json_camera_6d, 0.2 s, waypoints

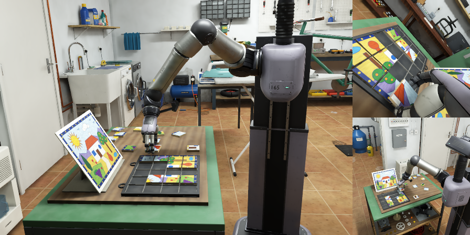R -86 109 1101, 6 94 34, -21 34 -92, 46, tips 13 10 105, 20 69 105, 5 69 105, -8 36 47. Base. Camera 1266, -4 -96 -27
{"arm": {"position": [-0.086, 0.109, 1.101], "rotation": [0.977, 0.019, -0.214, -0.207, 0.344, -0.916], "gripper": 0.046, "thumb": [0.013, 0.010, 0.105], "index": [0.020, 0.069, 0.105], "middle": [0.005, 0.069, 0.105], "ring": [-0.008, 0.036, 0.047]}, "base": [0.000, 0.000, 0.000]}

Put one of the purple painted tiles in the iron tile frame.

{"arm": {"position": [-0.081, 0.113, 1.084], "rotation": [0.846, 0.112, -0.522, -0.526, 0.338, -0.780], "gripper": 0.031, "thumb": [0.014, 0.022, 0.104], "index": [0.020, 0.063, 0.105], "middle": [0.005, 0.063, 0.104], "ring": [-0.008, 0.036, 0.047]}, "base": [0.000, 0.000, 0.000]}
